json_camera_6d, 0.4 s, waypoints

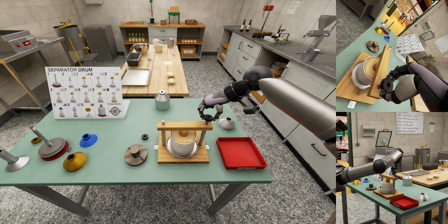R 156 19 496, -1 74 67, -93 -25 27, 28, tips 13 17 104, 20 56 105, 6 57 106, -9 36 47. Base. Camera 554, 0 -75 -66
{"arm": {"position": [0.156, 0.019, 0.496], "rotation": [-0.370, 0.619, -0.692, -0.929, -0.252, 0.271], "gripper": 0.028, "thumb": [0.013, 0.017, 0.104], "index": [0.020, 0.056, 0.105], "middle": [0.006, 0.057, 0.106], "ring": [-0.009, 0.036, 0.047]}, "base": [0.000, 0.000, 0.000]}

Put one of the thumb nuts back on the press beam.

{"arm": {"position": [0.156, 0.023, 0.499], "rotation": [-0.370, 0.619, -0.693, -0.929, -0.252, 0.271], "gripper": 0.013, "thumb": [0.013, 0.026, 0.103], "index": [0.019, 0.053, 0.105], "middle": [0.005, 0.053, 0.104], "ring": [-0.009, 0.036, 0.047]}, "base": [0.000, 0.000, 0.000]}
